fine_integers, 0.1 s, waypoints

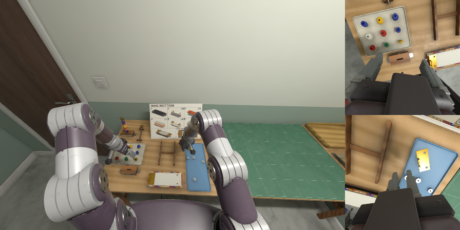R 516 -70 88, 11 6 -99, 49 -87 0, 22. L 416 296 190, 23 -10 -97, -38 -92 1, 94. Base. Camera 26 4 887, 72 2 -69, 3 -100 0
51635,-7032,8829,-30048,-7880,-1893,2170,41625,29593,18962,30030,-5992,3786,9399,0,0,0

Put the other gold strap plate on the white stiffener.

54302,-10386,8112,-30058,-8951,-447,2170,41561,29626,19025,30034,-5990,3772,9399,70,-18,11
